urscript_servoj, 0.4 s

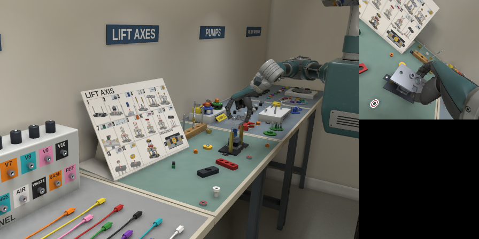R joints 85 52 -86 138 -129 90 -94, 431 -93 133, -1 0 -100, 100 -1 -1, 51, tips 15 15 124, 24 80 125, 7 80 126, -10 43 56, -22 42 51. Torso joints 694. Base. Camera -11 1234 504, 45 -85 -27, -87 -48 5
servoj([1.4834, 0.9130, -1.4969, 2.4168, -2.2441, 1.5685, -1.6483])
rq_move(120)
set_thumb([0.015, 0.015, 0.124])
set_index([0.024, 0.080, 0.125])
set_middle([0.007, 0.080, 0.126])
set_ring([-0.010, 0.043, 0.056])
set_little([-0.022, 0.042, 0.051])
set_torso([0.694])
set_base([0.000, 0.000, 0.0000])

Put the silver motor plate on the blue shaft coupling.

servoj([1.4832, 0.9124, -1.4965, 2.4078, -2.2342, 1.5632, -1.6599])
rq_move(160)
set_thumb([0.016, 0.036, 0.120])
set_index([0.023, 0.070, 0.124])
set_middle([0.006, 0.068, 0.123])
set_little([-0.021, 0.042, 0.051])
